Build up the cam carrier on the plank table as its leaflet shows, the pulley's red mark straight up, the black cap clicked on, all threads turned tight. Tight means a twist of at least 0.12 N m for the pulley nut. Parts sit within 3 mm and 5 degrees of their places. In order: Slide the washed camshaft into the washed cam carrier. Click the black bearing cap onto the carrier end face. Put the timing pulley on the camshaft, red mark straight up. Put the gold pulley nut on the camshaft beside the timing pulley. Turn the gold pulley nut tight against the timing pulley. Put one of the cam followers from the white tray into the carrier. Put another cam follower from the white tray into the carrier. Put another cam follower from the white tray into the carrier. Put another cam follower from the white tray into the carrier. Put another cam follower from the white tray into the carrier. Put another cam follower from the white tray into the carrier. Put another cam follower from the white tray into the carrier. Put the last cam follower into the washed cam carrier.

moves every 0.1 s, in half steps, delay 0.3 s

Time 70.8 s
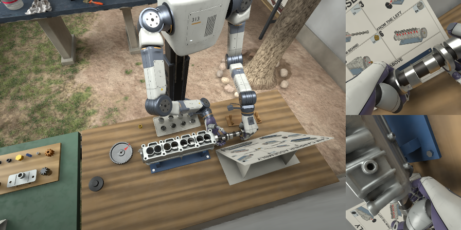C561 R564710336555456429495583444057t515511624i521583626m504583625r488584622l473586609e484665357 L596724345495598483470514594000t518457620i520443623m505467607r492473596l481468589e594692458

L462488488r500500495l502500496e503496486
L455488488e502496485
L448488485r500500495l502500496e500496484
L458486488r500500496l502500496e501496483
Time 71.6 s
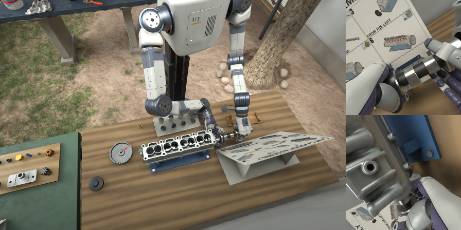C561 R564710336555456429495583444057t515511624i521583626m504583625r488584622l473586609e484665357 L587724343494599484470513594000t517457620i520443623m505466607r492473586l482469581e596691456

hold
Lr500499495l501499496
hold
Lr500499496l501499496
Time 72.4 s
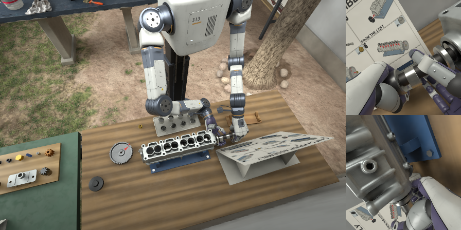C561 R565710336555456429494583444057t515511624i521583626m504583625r488584622l473586609e484665357 L583723341494598484470514594000t517457620i520443623m505466607r492471579l481469573e596690453

L486486499e514494492
hold
hold
L497490502
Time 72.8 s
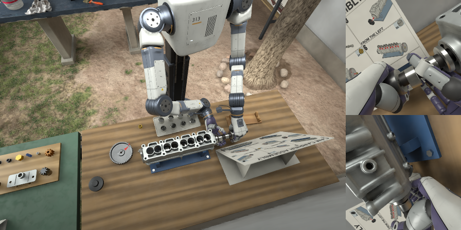C561 R565710336555456429494583444057t515511624i521583626m504583625r488584622l473586609e484665357 L581722341494598483470514594000t517457620i520443623m505466607r491469574l481467569e598690453

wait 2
L497492502
L498494501e517494494
Le525492494
L501494502
L499494503e516494495
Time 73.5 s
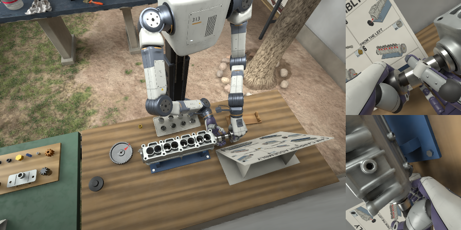C561 R565710336555456429494583444057t515511624i521583626m504583625r488584622l473586609e484665357 L580722341494598483470514594000t517457620i520443623m505466607r491469574l481467568e598689452

hold
hold
hold
L499494503
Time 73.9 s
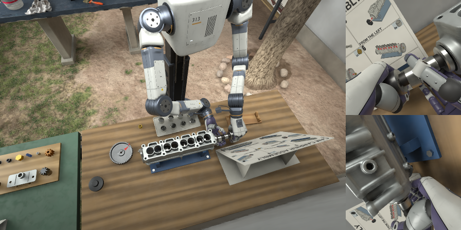C561 R565710336555456429495583444057t515511624i521583626m504583625r488584622l473586609e484665357 L581723341494598483470514594000t517457620i520443623m505466607r491469574l481467568e602688451

hold
L499494503
L499494503
hold
hold
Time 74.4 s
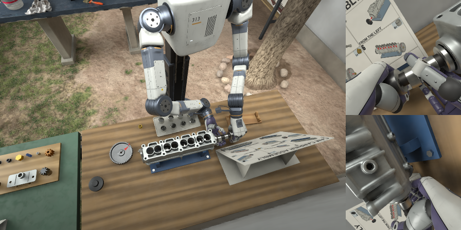C561 R565710336555456429495583444057t515511624i521583626m504583625r488584622l473586609e484665357 L581723341494598484470514594000t517457620i520443623m505466607r491469574l481467568e602688451

hold
L497492502
L494492501
L491492501
L488490500
L488490500
hold
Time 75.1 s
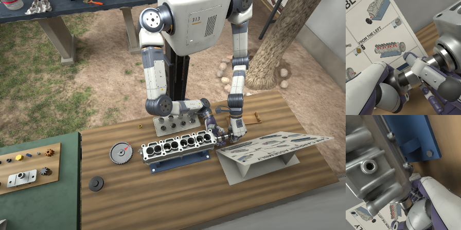C561 R565710336555456429494583444057t515511624i521583626m504583625r488584622l473586609e484665357 L581724341494598484470514594000t517457620i520443623m505466607r491469574l481467568e602688451

hold
hold
R496488505 L490494499
R495476508 L487496498
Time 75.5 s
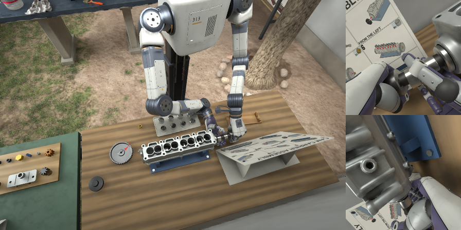C561 R565710336555456429494583444057t515511624i521583626m504583625r488584622l473586609e484665357 L580723341494598483469514594000t517457620i520443623m505466607r491469574l481467568e602688451

R498470508 L487498498
R501474509 L485500498
R501480506
Ri501490500 L486500499
Ri501486501
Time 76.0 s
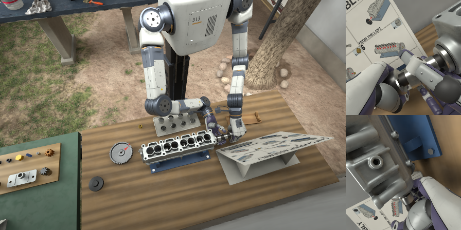C561 R565707338555456429494583445060t515511624i520588625m504583625r488584622l473586609e483664356 L580723341494598483469515594000t517457620i520443623m505466607r491469574l481467568e601688451

Ri501484501
Ri501483501
R499486503i501481501 L486502499
R499480503i501479501 L486506499
R499474503i501478501 L485512498
R499468503i501476500 L485516498r500500499
